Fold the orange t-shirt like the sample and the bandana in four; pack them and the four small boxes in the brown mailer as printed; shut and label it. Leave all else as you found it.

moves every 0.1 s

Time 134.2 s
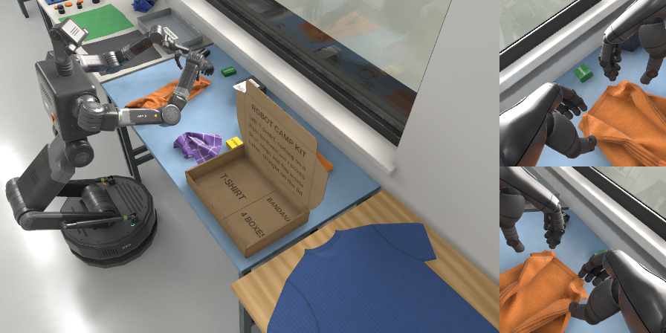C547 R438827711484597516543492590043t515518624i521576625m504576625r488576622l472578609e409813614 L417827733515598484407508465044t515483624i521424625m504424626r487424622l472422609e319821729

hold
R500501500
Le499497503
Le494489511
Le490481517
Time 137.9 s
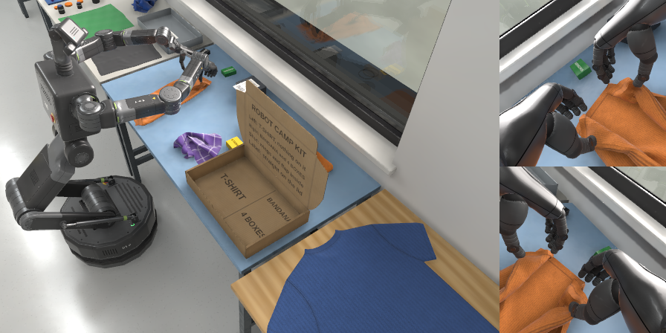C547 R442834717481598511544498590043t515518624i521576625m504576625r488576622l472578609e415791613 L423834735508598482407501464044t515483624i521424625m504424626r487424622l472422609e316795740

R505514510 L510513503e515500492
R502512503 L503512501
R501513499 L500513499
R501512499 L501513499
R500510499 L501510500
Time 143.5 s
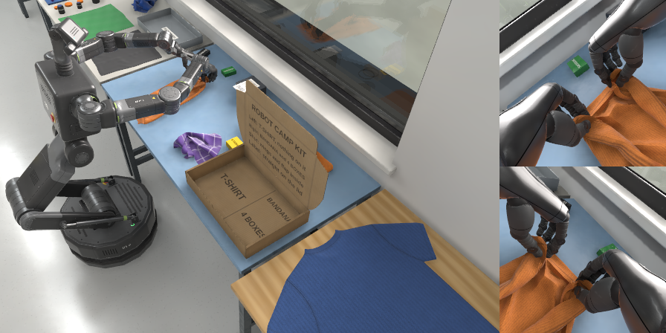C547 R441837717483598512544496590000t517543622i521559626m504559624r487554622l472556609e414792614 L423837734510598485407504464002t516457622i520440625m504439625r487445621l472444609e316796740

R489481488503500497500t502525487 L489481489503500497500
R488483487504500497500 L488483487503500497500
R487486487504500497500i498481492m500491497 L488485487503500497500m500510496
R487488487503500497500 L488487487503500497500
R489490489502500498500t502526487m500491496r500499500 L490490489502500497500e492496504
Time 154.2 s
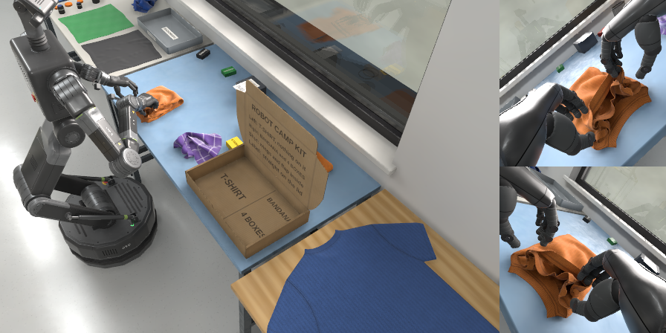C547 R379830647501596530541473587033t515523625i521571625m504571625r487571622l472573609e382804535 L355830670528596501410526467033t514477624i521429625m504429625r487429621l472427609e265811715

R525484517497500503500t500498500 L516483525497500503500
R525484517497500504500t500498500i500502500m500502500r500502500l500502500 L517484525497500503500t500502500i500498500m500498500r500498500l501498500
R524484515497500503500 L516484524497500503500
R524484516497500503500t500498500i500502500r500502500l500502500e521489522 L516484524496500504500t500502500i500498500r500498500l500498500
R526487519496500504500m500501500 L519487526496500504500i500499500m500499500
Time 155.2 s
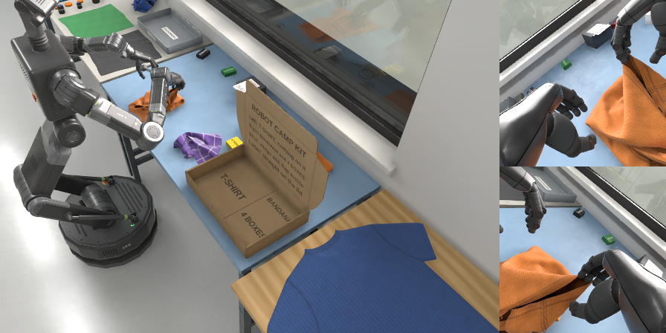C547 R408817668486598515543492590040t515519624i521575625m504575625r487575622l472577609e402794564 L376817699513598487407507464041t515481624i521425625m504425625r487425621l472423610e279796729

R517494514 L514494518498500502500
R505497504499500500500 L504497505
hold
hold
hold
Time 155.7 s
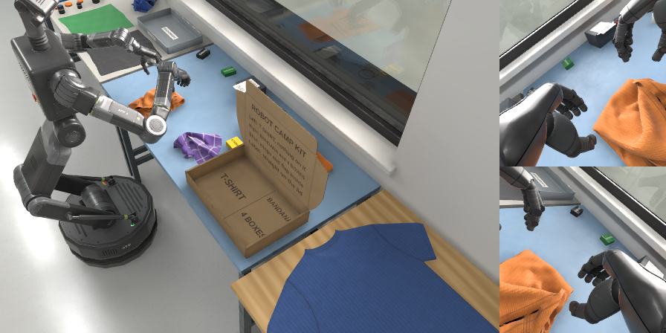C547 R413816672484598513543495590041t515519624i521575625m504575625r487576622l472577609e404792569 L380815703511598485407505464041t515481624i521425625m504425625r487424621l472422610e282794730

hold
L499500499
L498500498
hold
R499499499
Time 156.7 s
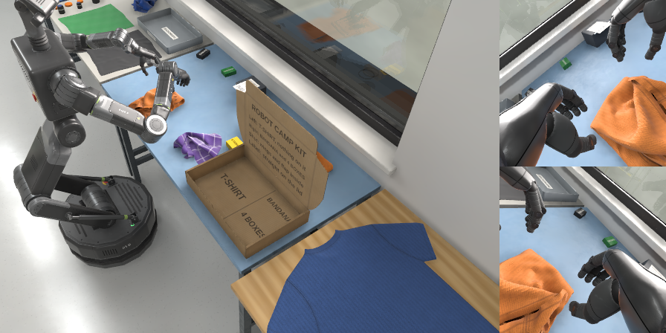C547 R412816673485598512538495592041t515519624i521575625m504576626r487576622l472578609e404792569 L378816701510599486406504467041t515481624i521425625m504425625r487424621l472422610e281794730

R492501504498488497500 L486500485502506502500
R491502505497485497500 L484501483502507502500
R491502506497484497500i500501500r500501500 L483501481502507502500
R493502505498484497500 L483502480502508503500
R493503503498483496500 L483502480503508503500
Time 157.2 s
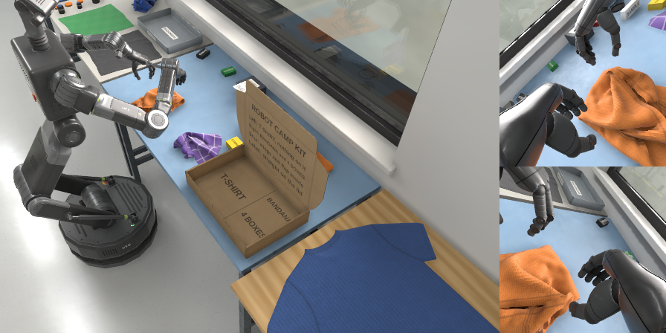C547 R408818675488599503511498599042t515518624i521576625m504576626r487576622l472578609e405790574 L369817692504599489402501480041t515481624i521425625m504425625r487424621l472422610e279794731

R494504502498483496500 L484502480503508502500
R495505501499484496500 L484502479504509501500
R495505501500484496500 L485503480504509501500
R495506500501484495500 L485504480504509501500
R497506500501485495500 L486505481504508500500
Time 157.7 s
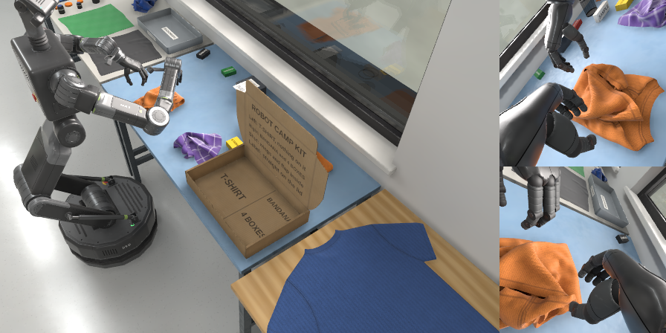C547 R406822676497600500480500598042t515518624i521576625m504576626r487576622l472578609e405789578 L361819682501600496400500496041t515481624i521425625m504425625r487424621l472422610e278795730

R497507499501486496500 L488505483504507500500
R498505499501490497500 L491503487503505500500
R498504499500493498500 L493502491502504500500
R499501499500496499500 L496501495
hold
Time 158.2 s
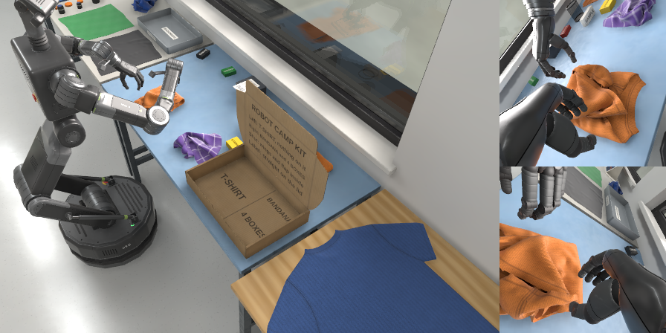C547 R406824676501600500466500594042t515518624i521576625m504576626r487577622l472578609e405789579 L358821677501600500400501503041t515481624i521425625m504425625r487424621l472422610e278797729

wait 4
R498499499 L499498499
R498499498
hold
hold
hold
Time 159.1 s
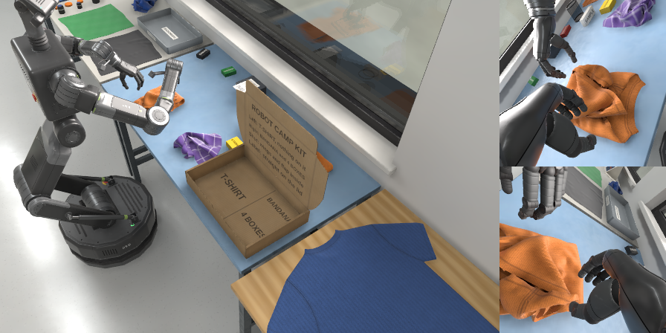C547 R405824676501600500466500594042t515518624i521576625m504576626r487577622l472578609e405789579 L358821677501600500400501503041t515481624i521425625m504425625r487424621l472422610e278797729

R499506500
R499513500
R500517499
R500516499500500500500
R499516499
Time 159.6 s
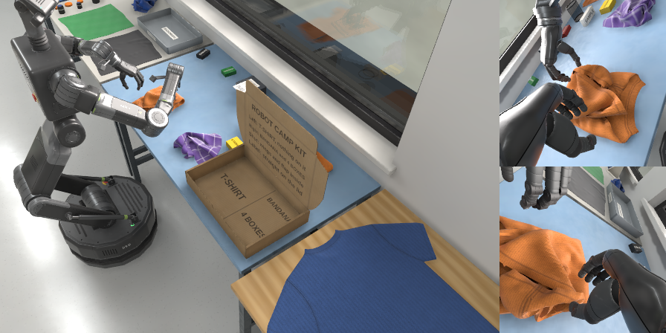C547 R405831676500600500466500594042t515518624i521576625m504576626r487577622l472578609e404792578 L358821677501600500400501503041t515481624i521425625m504425625r487424621l472422610e278797729

R500514499
R500509499500500500500
hold
hold
Rt500502500i500498500m500498500r500498500l500498500
Rt501505500r500494500l500494500
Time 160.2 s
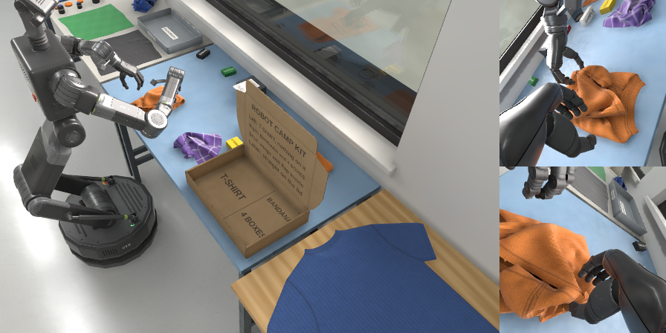C547 R405835675500600500466500594042t515518624i521576625m504576626r487576622l472578609e402794578 L358821677501600500400501503041t515481624i521425625m504425625r487424621l472422610e278797729

Rt500502500i500498500m500498500r500498500l500497500
Rt500504500i500498500m500498500r500495500l500495500
Rt501511498i500494499m500496499r500495500l500496500
Rt500503500i500498500m500499500r500497500l500498500
Rt500507498i500496499m500497499r500497500l500497500
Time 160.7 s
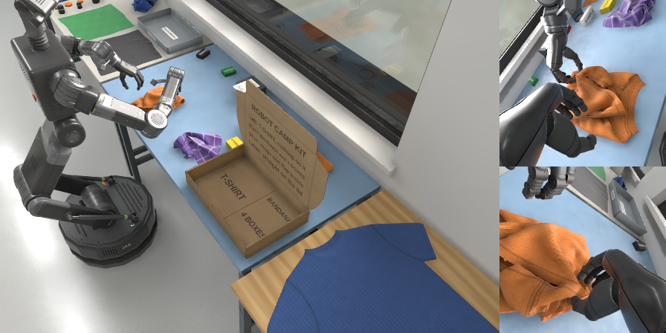C547 R405835675500600500466500594028t516528624i521570625m504571625r487569622l472571609e402794578 L358821677501600500400501503041t515481624i521425625m504425625r487424621l472422610e278797729

Rt500497500i500501500m500500501r501500500l501500500
Rt500505499i500497500m500498500r500498500l501498500
Rt500498501i500500501r500499500l500499500
Ri500497501m500496500
Rt500506499i500496499m500496499r500497500l500497500
Rt501516496i499491498m500494499r500496500l500496500
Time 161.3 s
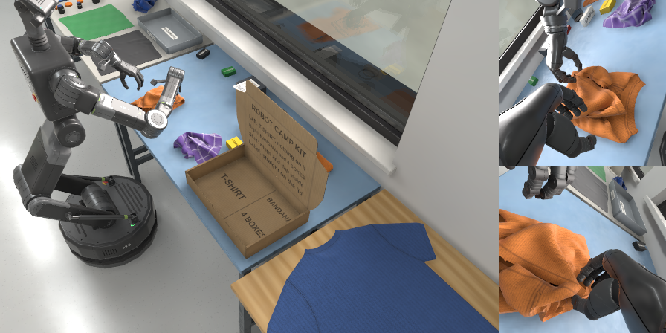C547 R405835675500600500466500594020t515531623i521566625m504567625r487565622l472568609e402794578 L358821677501600500400501503041t515481624i521425625m504425625r487424621l472422610e278797729

Rt501517495i499492497m500495498r500496500l500496500
Rt501513496i500493498m500496499r500497500l500497500
Ri500496499m500497499r500497500l500497500
Rt501505499i500496500m500497500
Rt501510496i500492498m500496499r500498500l500498500
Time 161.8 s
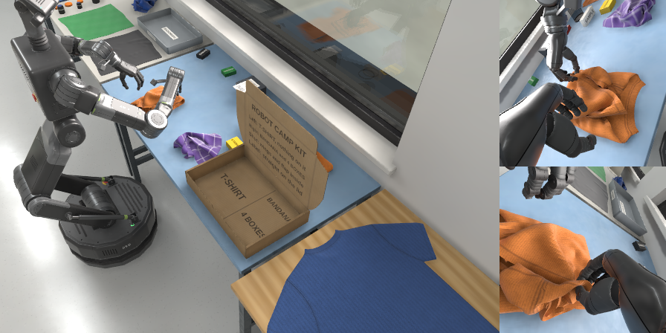C547 R405835675500600500466500594000t516545620i521559624m504560623r487561622l472563609e402794578 L358821677501600500400501503041t515481624i521425625m504425625r487424621l472422610e278797729

Rt502514494i500490497m500495499r500498500l500498500
Rt502516493i499488496m500494499r500497500l500497500
Rt502516492i499487495
Rt502518491i499485495m500495499r500497500l500497500
Ri499484494m501495498
Rt503519490i499483494m501495498r500498500l501498500
Rm501494498r500498500l501498500
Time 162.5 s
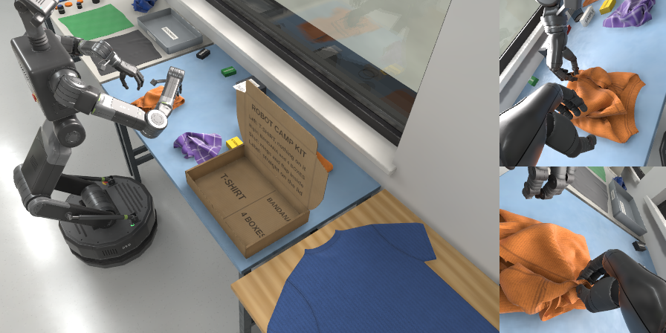C547 R405835675500600500466500594000t516547620i521560625m505556623r487556622l472558609e402794578 L358821677501600500400501503041t515481624i521425625m504425625r487424621l472422610e278797729

Rt503519490i500482493m500494498
Rt503520490r500498500
Ri499482493m500494497l500499500
Rt502520489l500499500
Rt502520489i498481493r500499500
Rm500494498l500499500
R499498499
R499493498500502500500t502521489i497481492m500493497r500499500l500499500
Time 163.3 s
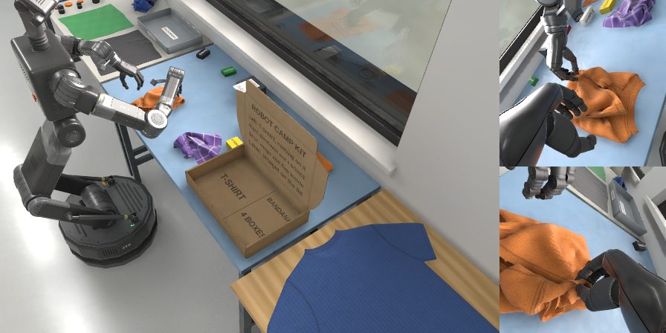C547 R405835675500600500466500594000t517548620i523559626m504555624r487553622l473555609e402794578 L358821677501600500400501503041t515481624i521425625m504425625r487424621l472422610e278797729

R499486496500504500500m501493497l500499500
R498480493500505500500
R497478491500507500500i497480492r500499500l500499500
R495483489501509500500t502521488
R493490487502510501500
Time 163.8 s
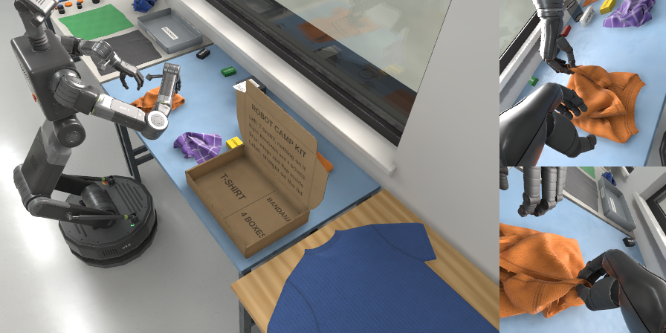C547 R404826672500600500477500597000t517548621i522560626m504554624r487552622l473554609e404792573 L358821677501600500400501503041t515481624i521425625m504425625r487424621l472422610e278797729

R490494485503511501500m500493497e499501477
R489494485503512500500
R487496484503511500500
R486497484503511500500t503522488
R485498483503511500500 L500499500
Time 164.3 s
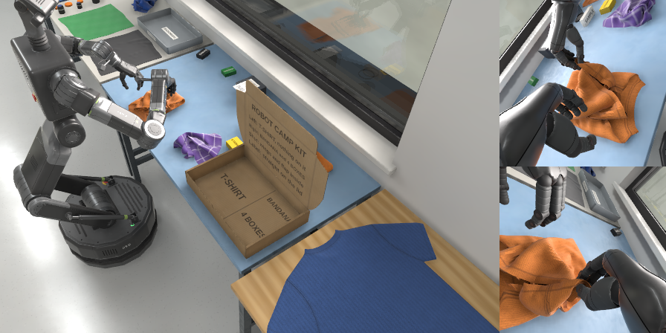C547 R398824664500600506498494600000t516548621i522560626m504554624r487551622l473553609e402793561 L358821677501600500400501503041t515481624i521425625m504425625r487424621l472422610e278797729

R486498483503511500500m501493497l500499500
R486500483504511500500r500499500
R485501484505511500500i498479491
R484502484505511499500
R484504484505511498500m500492496
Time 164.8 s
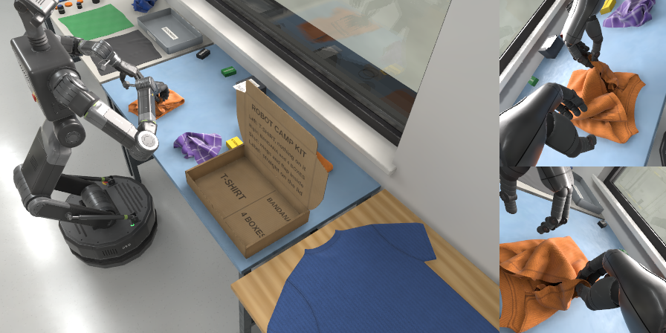C547 R391824655503599514518486597000t517549621i523559626m504554625r487550622l472553609e396798549 L358821677501600500400501503041t515481624i521425625m504425625r487424621l472422610e278797729

R483506484505511499500
R484507484505511499500
R486508485505511498500
R488509486504510498500
R491511487504509498500
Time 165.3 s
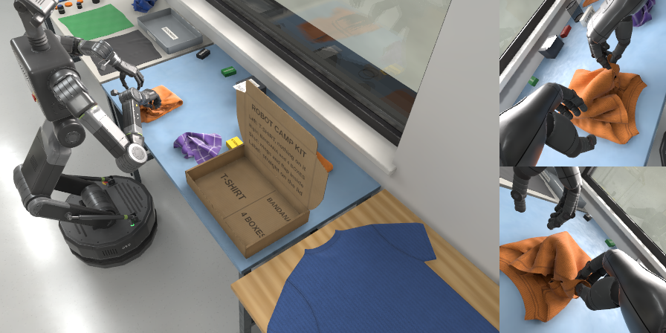C547 R383828647509597522537476590000t516549621i523559626m504554625r487550622l472553609e385804539 L358821677501600500400501503041t515481624i521425625m504425625r487424621l472422610e278797729

R494513489504509498500
R496513492503507499500
R498511495502505499500
hold
hold
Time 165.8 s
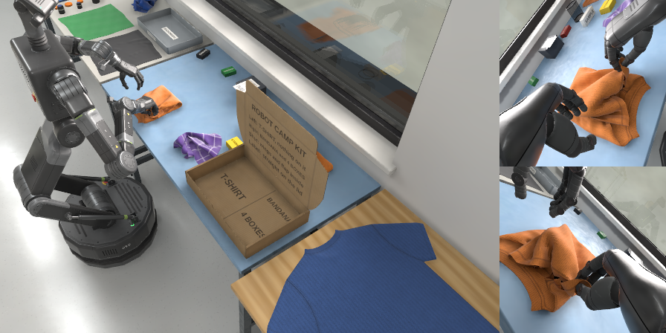C547 R381834644514596526546471584000t516549621i523559626m504554625r487550622l472552609e376808533 L358821676501600500400501503041t515481624i521425625m504425625r487424621l472422610e278797729

hold
R500500500
hold
L500500499500502500500
L499500496500504500500
L499501493500507500500t500497500i500501500m500501500r500501500l500501500
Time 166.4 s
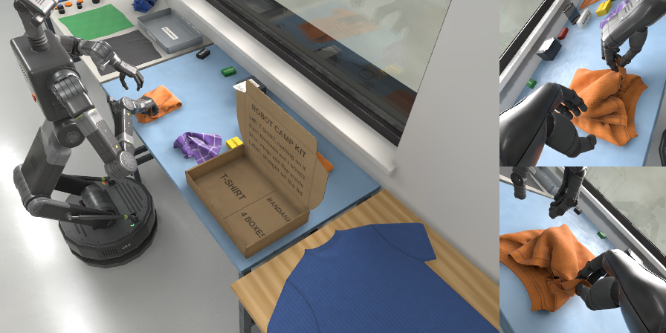C547 R381834644514596526546471584000t516549621i523559626m504554625r487550622l472552609e376808533 L357821675501600500400501507041t515481624i521425625m504425625r487424621l472422610e278797729

L499502490500511500500t500493499i500504500m500502500
L499505488500514501500t500499500i500501500m500501500r500503500l500502500
L499508488500515501500t500494499i500504499m500502499
L500511488500516500500t500501500i500501500m500502500
L500514489499517500500t500498500i500502500m500501500r500502500l500502500
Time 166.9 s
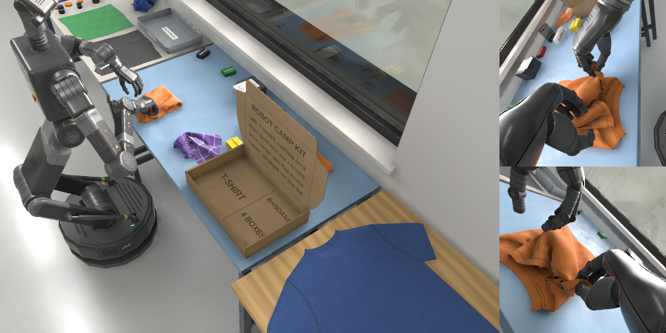C547 R381834643514596526546471584000t516549621i523559626m504554625r487550622l472552609e376808533 L357825669500600500406500534032t515476624i521429625m504428625r487427621l472424610e279796729

L500516491499516500500t501492499i500505500m500502500r500502500l500503500
L501518493500516500500t500502500i500499500m500499500
L502521495500514500500t500496500i500503500m500503500r500502500l500503500
L502524496500509500500t499503501i500500501m500502500e499502499
L501524497500504500500t500499500i500501500m501500500r500502500
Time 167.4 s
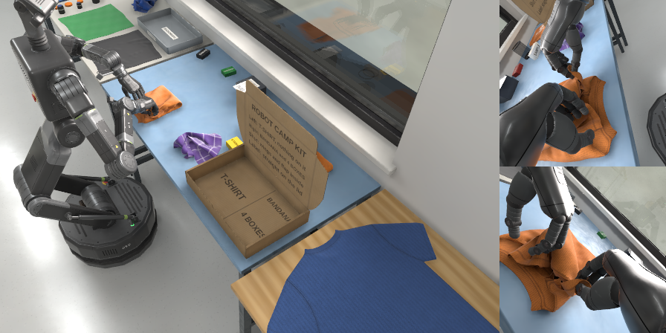C547 R382834644514596526546471584000t516549621i523559626m504554625r487550622l472552609e376808533 L358837666499600500416499555027t515473624i521432626m504430625r487430621l472429610e279797729

L501521499t501493499i500505499m500502500r500506500l500505500
L501515500t500501500i500500499r500501500l501500500
L501507500i500499500r500499500
hold
hold
Lt500499500r500504500l500504500
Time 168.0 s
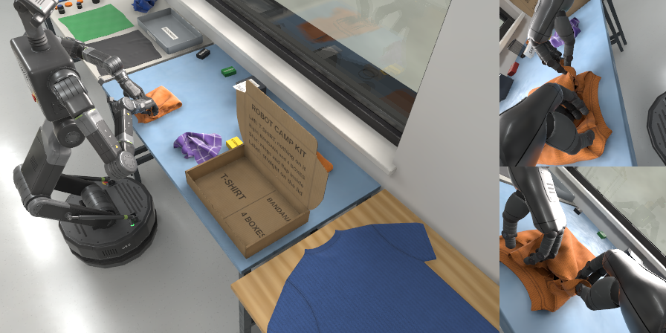C547 R381834643514596526546471584000t516549621i523559626m504554625r487550622l472552609e376808533 L358842665500600500416500555027t515474624i521432625m504432625r487432621l473429610e278799727

Lt501492499i500503500m500501500r500505500l500505500
Lt500499500i500501500m500500501r500502500l500503500
Lt500493498i500504499m500502500r500503500l500503500
Lt499501501i500501500m500501500r501500500l500500499
Lt500499500i500501500r500503500l500502500
Lt501491498i500505499m500503499l500502500
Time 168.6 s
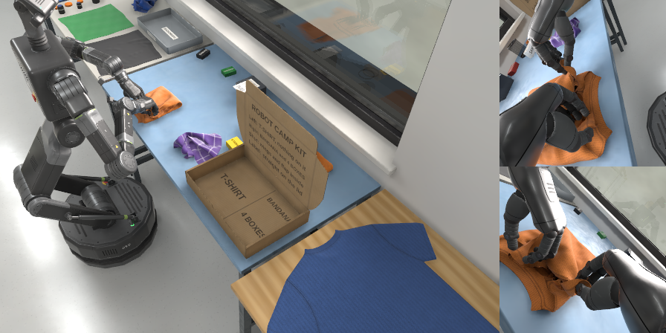C547 R381834643514596526546471584000t516549621i523559626m504554625r487550622l472552609e376808533 L358842665500600500416500555019t515469624i521435625m504434625r487437621l473434609e278799727

Lt502482494i500510497m500505498r500503500l500503500
Lt502483494m500505498
Lt502483493i499509497m500506499r500502500l500502500
Lt502484493i499510497m500506499r500502500l500502500
Lt502485493i499511496r500502500l500502500
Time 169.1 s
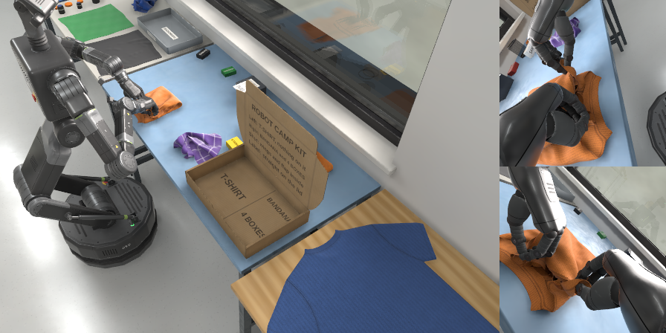C547 R381834643514596526546471584000t516549621i523559626m504554625r487550622l472552609e376808533 L358842665500600500416499555000t516449617i520443623m504443623r487440622l473438609e278799727

Lt502488494i500511496m500505499r500503500l500503500
Lt502490496r500503500l500503500
Lt503489494i499514495m500503499r500503500l500503500
Lt503488494m501504499r500503500l500503500
Lt503487494i499515495r500503500
Li500516494l500502500
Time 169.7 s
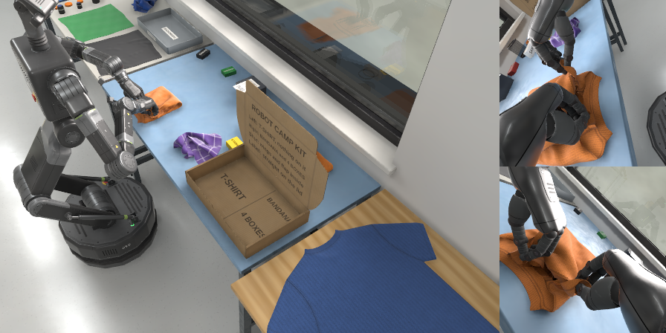C547 R381834643514596526546471584000t516549621i523559626m504554625r487550622l472552609e376808533 L358842665500600500416499555000t516448618i521443625m505445623r487445622l472443609e278799727

Lt503486493m500505499r500502500l500502500
Lt499513506i500500501m499498502r500503500l500502500
Lt499510506i500503501m499501502r500505500l500505500
Li500504500m500502501r500506500l500505500
Lt500501502i500506499m500504500r500506500l500505500
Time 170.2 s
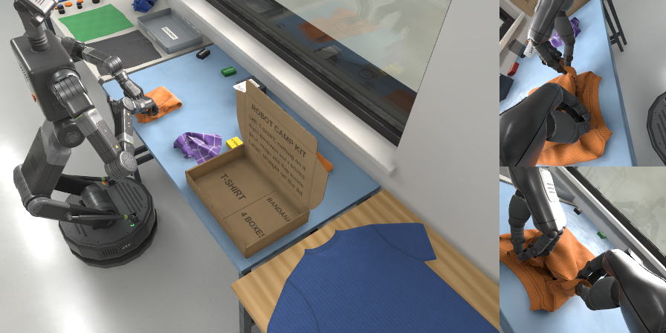C547 R381834643514596526546471584000t516549621i523559626m504554625r487550622l472552609e376808533 L358842665500600500416499555000t514458624i521445626m504447625r487450622l472449609e278799727

Lt501497500i500506499m500504500
Lt501496500m500504500
Lt501495500i499505499m500505500
Li499506499
L500500501t501488495i499507497m501503498
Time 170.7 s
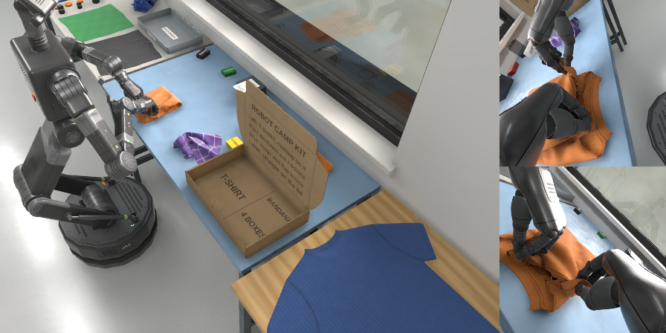C547 R381834644514596526546471584000t516549621i524559626m504554625r487550622l472552609e376808533 L358842665500600500416499555000t515458626i521448626m504451626r487453622l472451609e278799727

Lt503473489i498516494m501508496
Lt505462481i497521490m501511494
Li498522490
hold
hold
hold
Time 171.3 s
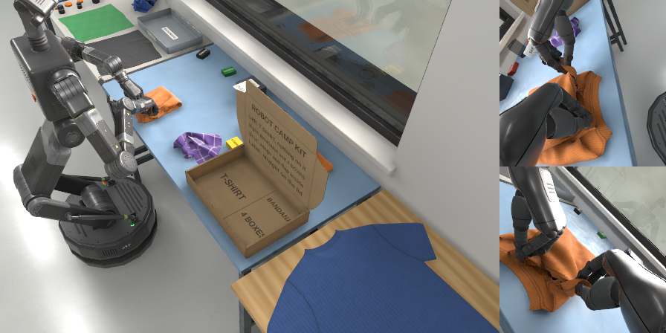C547 R381834644514596526546471584000t516549621i524559626m504554625r487550622l472552609e376808533 L358842666500600500416499555000t515453624i522448626m507451626r487453622l472451609e278799727

R498501501 L500501501
R497503501 L499502502
R496503500 L497502505
R496503500 L496501507
R496504500 L497500508
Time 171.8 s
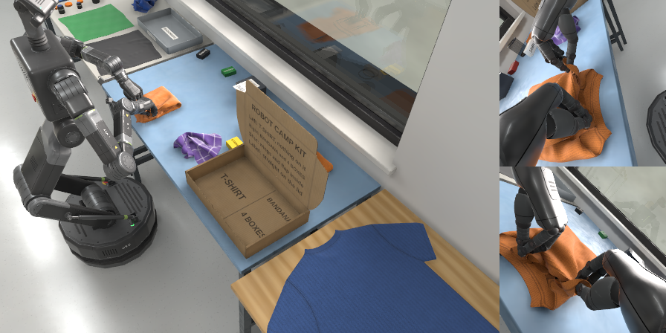C547 R380836644514596526546471584000t516549621i524559626m504554625r487550622l472552609e375809534 L357843668500600500416500555000t515453624i522448626m507451626r487453622l472451609e276798728

R497504500 L497499509
R498503500 L497499509
R498502500 L497500509
R498502500 L497500508
R499501499 L497498508t504467482i497521490
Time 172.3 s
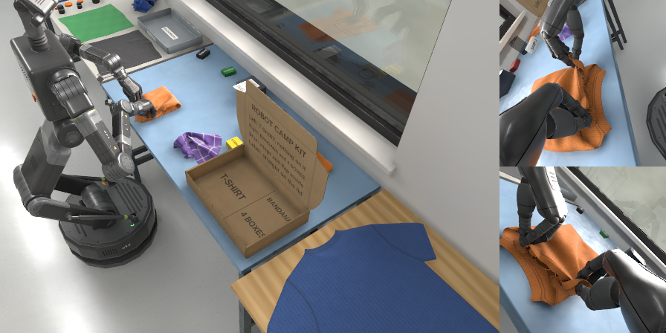C547 R378837643514596526546471584000t516549621i524559626m504554625r487550622l472552609e373810533 L355843672500600500416500555000t515453624i522448626m507451626r487453622l472451609e272796730

Rt502514493i497484494m501495497r500502500l500502500 L497492505t503476488i497516493m498508495r500497500l500498500
R500500499t500499500i497492497m501500499r500506500l500505500 L499485503t501491496i498509497m498503498
R499499499t499487503i498499499m500505500r500507500l500507500 L499482502t500508500i501497500m499494500r500493500l500493500
Rt499486504i498499499m500504501r500506500l500506500 L499481502t501503500i502503499m499498500r500497500l500497500
R500499499t499483503i499504500m500507501r500507500l500507500 L498481505500498500500t500507500i501496500m499493500r500493500l499494500
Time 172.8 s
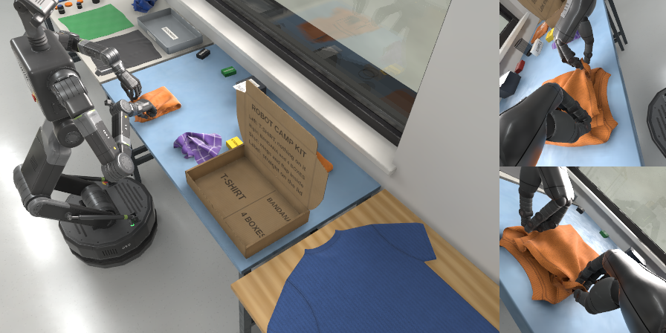C547 R378837643514596526546471584006t515537624i521558625m504559625r487558622l472560609e373809533 L354835674500600500416500554000t514459625i520449626m504448626r487448622l473446609e272792732

Rt500492501i500503500m500503500r500504500l500504500 L497481508499495500500t501501500i501497500m499499500r500498500l500498500
R500499499t500494500i500505500m500505500r500506500l500506500 L497481511500493500500t501505500i501491500m500493500r500493500l500494500
Rt500499500i500502500m500502500r500503500l500503500 L497480511500493500500t501500500i500496500m500499500r500499500l500499500
R500499500t500496500i500505500m500505500r500505500l500505500 L497480510500494500500t500505500i500493499m500494500r500495500l500494500
R500498499t500498500i500503500m500503500r500503500l500503500 L497482510500494500500t500501500i500498500m500499500r500500499l500499500
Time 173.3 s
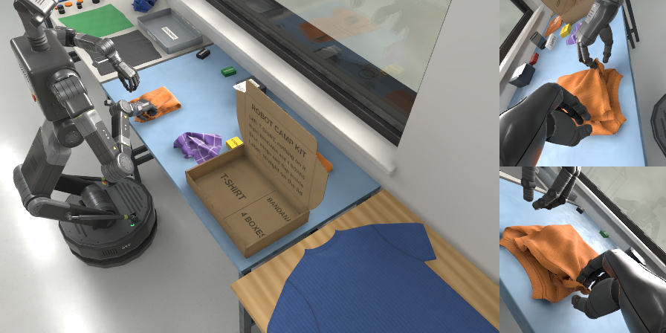C547 R378837642514596526546471584021t515528624i521564625m504565625r487565622l472567609e373809532 L352824679500600500410500544007t515464625i521443626m504441625r487441622l472439609e268787735

Rt500495500i500506500m500505500r500505500l500505500 L499489506t500506500i500493500m500494500r500494500l500494500
R499499499l500504500 L500496503t500510500i500490500m500491500r500491500l500492500
Lr500491500l500492500
Ll500495500
hold
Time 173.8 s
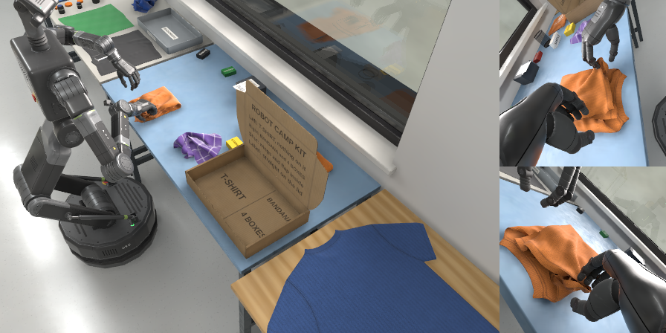C547 R378837642514596526546471584029t515524624i521569625m504569625r487570622l472572609e373809532 L352823680500600500409500542027t514474625i521432626m504432626r487432621l472430609e268786736

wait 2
R501499500t500498500i500501500m500502500r500502500l500502500 Lt501501500i500499500m500499500r500499500l500498500
R502494496501499499500
R502489491502497499500t500498500i500502500m500503500r500502500l500502500 Lt500502500i500499500m500499500r500498500
R502487489503496499500t500498500i500502500r500502500l500502500 Li500499500m500498500l500499500
R504485488503496499500t500497500i500503500m500502500r500503500l500502500 Lt500502500i500498500r500498500l500499500
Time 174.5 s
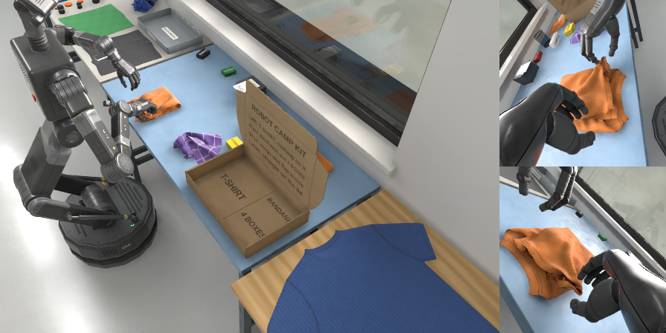C547 R378833639515595529543468585034t515522624i521571625m504572625r487572622l472574609e374804527 L352823680500600500409500542030t515476625i521431626m504431626r487430621l473428609e268786736

R510480487502496499500i500503500m500503500r500503500l500503500 Lt500502500m500498500l500498500
R515477488501495500500m500502500e523463483
R512484493e518472489
R505494498e506490496
R500499500500499500500e500499499
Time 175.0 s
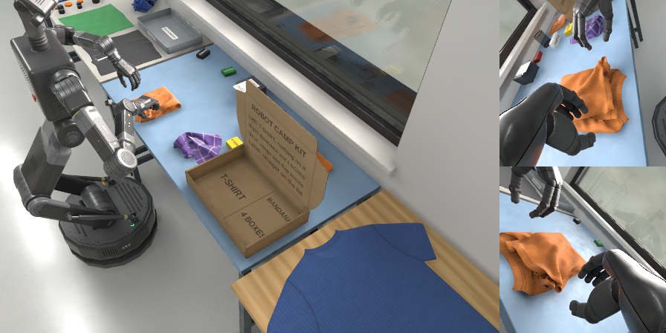C547 R383825634513594531537466586039t515520624i521574625m504574625r487575622l472577609e382792520 L352823680500600500409500542034t515478625i521429626m504429626r487429621l473426609e268786736

hold
L500499500
hold
hold
Rt505501500i500504500m500501500
Rt530516498i501520500m500513503r500505501l500501500
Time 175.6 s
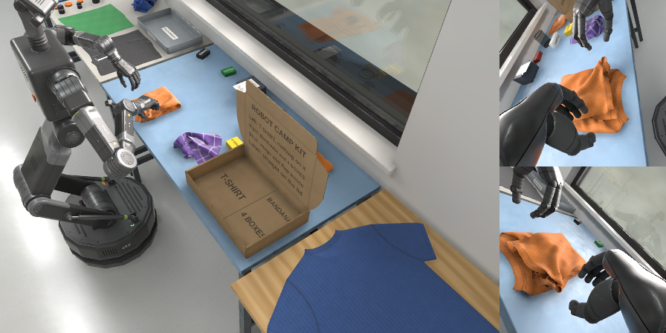C547 R383825634513594532536466587040t518521625i521577625m504575625r487575622l472577609e382792520 L352823680500600500409500542034t515478625i521429626m504429626r487429621l473426609e268786736

Rt549537485i503541493m500538501r499524501l497509499
Rt546556468i505556478m500559490r497545494l493523493
Rt518563457i504542477m500557479r496556480l491533486
Rt492551462i502523483m500533482r497542477l492531482
Rt484528480i501509492m500513490r498522483
